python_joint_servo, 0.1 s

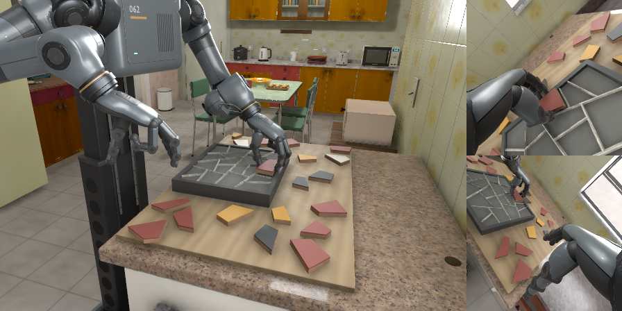R joints -29 59 20 139 72 -66 -12, 397 -333 177, -1 -1 -100, 80 59 -1, 96, tips 17 -13 122, 29 106 123, 6 107 125, -13 40 67. L joints 20 20 -55 107 -9 -87 70, 505 18 67, 3 1 -100, -99 -13 -3, 34, tips 17 -21 123, 26 -72 125, 6 -70 124, -14 -43 56. Torso joints 881. Base. Camera 846 -752 414, -47 80 -36, 86 51 2
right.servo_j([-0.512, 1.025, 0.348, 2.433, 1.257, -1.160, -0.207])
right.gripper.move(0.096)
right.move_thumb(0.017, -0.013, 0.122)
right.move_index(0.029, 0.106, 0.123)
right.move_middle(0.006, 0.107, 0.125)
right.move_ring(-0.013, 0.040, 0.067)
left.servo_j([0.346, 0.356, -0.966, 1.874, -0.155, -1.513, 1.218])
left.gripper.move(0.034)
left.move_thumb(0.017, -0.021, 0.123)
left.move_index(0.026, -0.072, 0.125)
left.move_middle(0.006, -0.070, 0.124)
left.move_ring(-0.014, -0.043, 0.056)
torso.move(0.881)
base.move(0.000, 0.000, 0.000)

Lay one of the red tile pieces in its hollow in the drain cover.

right.servo_j([-0.512, 1.025, 0.348, 2.432, 1.257, -1.160, -0.208])
right.move_index(0.029, 0.106, 0.124)
right.move_ring(-0.013, 0.040, 0.066)
left.servo_j([0.344, 0.355, -0.969, 1.863, -0.159, -1.502, 1.222])
left.gripper.move(0.019)
left.move_thumb(0.019, -0.032, 0.122)
left.move_index(0.025, -0.065, 0.123)
left.move_middle(0.006, -0.065, 0.123)
left.move_ring(-0.013, -0.042, 0.057)
base.move(0.000, 0.000, -0.001)
